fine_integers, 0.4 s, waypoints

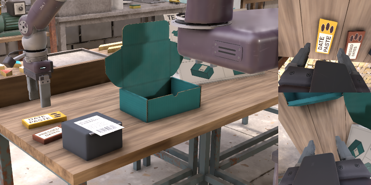R 447 -222 128, 1 0 -100, 100 4 1, 60. L 557 366 78, -1 0 -100, -100 1 1, 79. Base. Camera -592 832 493, 77 -56 -31, -59 -81 0
44701,-22244,12764,21733,22595,15,6002,55741,36646,7832,22054,-22251,-34,7866,0,0,0

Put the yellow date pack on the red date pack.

44716,-22239,12749,21740,22602,-13,6002,55891,35739,1597,22035,-22394,-51,7866,24,17,2
